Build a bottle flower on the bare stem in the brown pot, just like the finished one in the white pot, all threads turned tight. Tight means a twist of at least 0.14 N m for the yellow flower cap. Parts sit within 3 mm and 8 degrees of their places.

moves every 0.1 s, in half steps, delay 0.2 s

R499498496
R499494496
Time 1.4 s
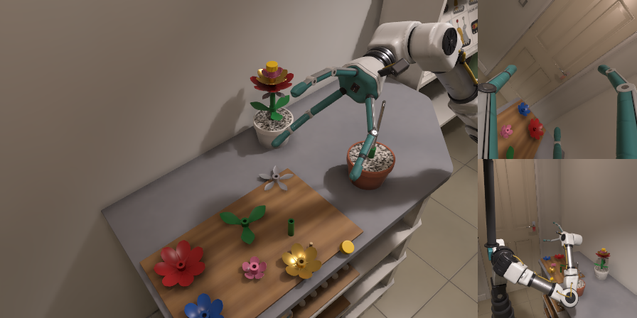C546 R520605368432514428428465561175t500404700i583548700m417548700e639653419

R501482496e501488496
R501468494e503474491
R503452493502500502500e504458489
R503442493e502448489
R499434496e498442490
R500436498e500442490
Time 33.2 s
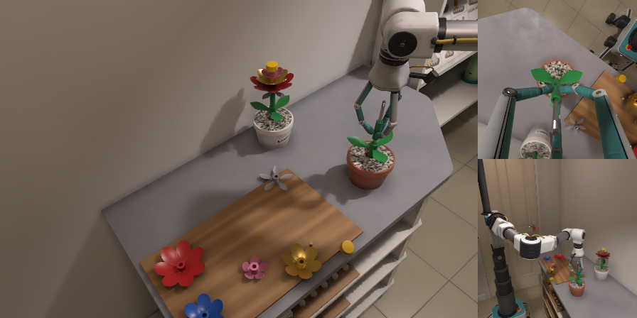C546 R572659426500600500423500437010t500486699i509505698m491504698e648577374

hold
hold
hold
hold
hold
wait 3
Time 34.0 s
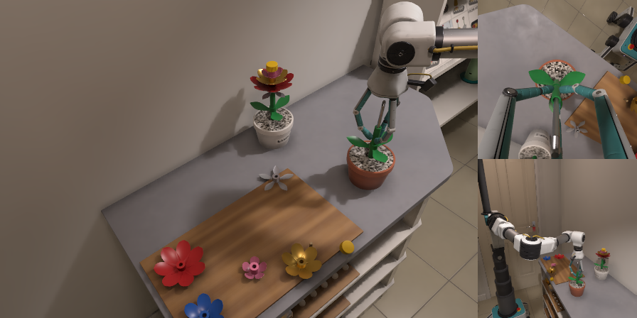C546 R572662426500600500423500437010t500486698i509505698m491504698e648578374

Rt500504499i496496498m504497499
Rt500499500i500500501m500500501
Ri501500500m499500500
Rt500498500i501501500m499501500
Ri501500499m499500499
hold
R502490498t500495500i505503500m495503500
R502478498t500494500i508505501m492505501
R499456496i508505501
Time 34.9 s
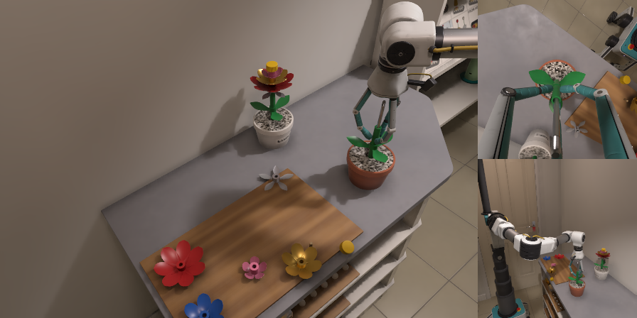C546 R572662426500600500423500437015t500483699i511506698m489506698e648578374

R499430496t500498501i505503501m495503501
R499404496t500499501m498502501
R497382496
R499376496
R499382496e497478505
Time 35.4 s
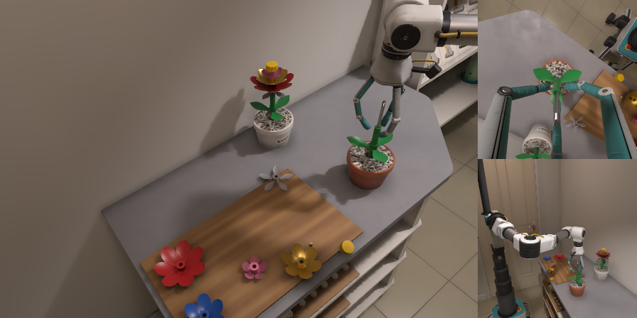C546 R572649426500600500423500437033t500477700i520511699m480511699e649575374

R493402495505500505500
R481428493517500513500
R468456492528500519500
R455476490533500525500
R447492489534500528500
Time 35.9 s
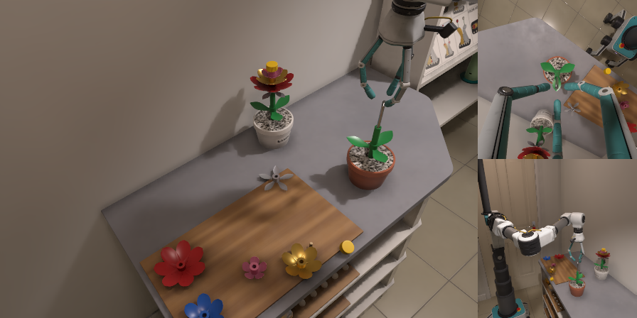C546 R570628426495600506423500437033t500477700i520511699m480512700e651570372

R443502490534500532500
R441510490533498535500
R437518489531498535500
R427528491529498535500
R415542493525496536500
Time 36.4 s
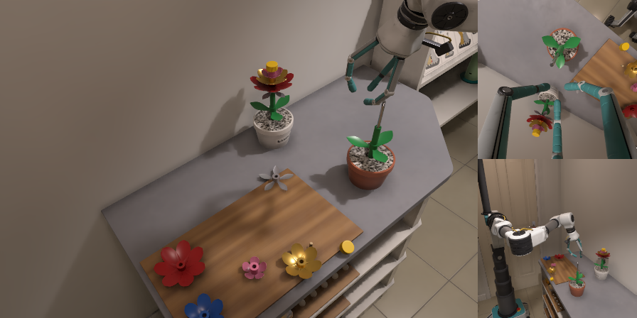C546 R557627426474592530423499437033t500477700i520511699m480512700e659567366

R409554494523496538500
R408564494521496539500
R409576494517494540500
R409588494513494536500
R413596493505494526500
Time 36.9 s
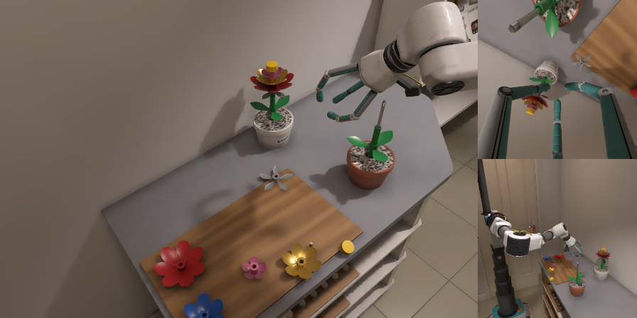C546 R537637427451575545425490435033t500477700i520511699m480512700e658571367

R418598495494494509500
R427590499484496491500
R440576503478498478500e417546547
R452562503474498468500
R462552503471498465500
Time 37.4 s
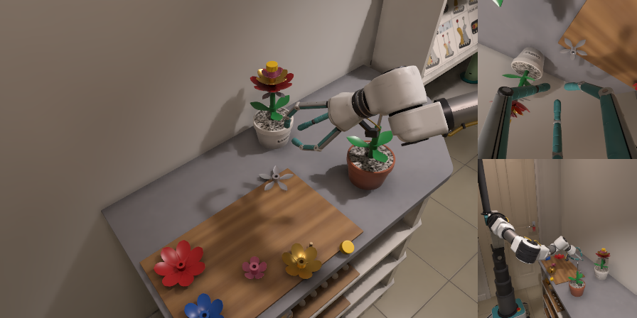C546 R519657426443571541429481432033t500477700i520511699m480512700e644585375

R467550500471498463500
R469548499473500462500
R471550499473500460500
R474550501474500460500
R476550500474500460500
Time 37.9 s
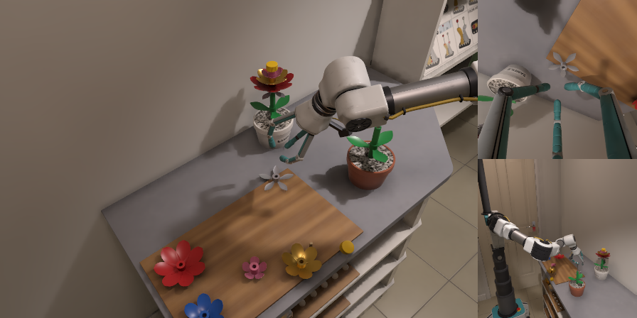C546 R512671426463590524425487435033t500477700i520511699m480512700e623590384

R478552502474500460500
R482550501477500462500
R488546500479500465500
R492532499485500474500
R497516496
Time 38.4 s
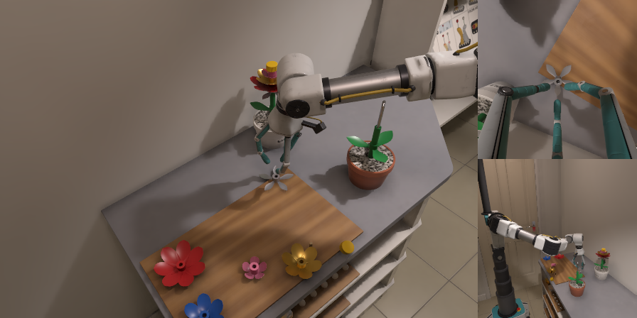C546 R510684426491599505423496436033t500477700i520511699m480512700e597593388

hold
hold
hold
R500498498
R500500498
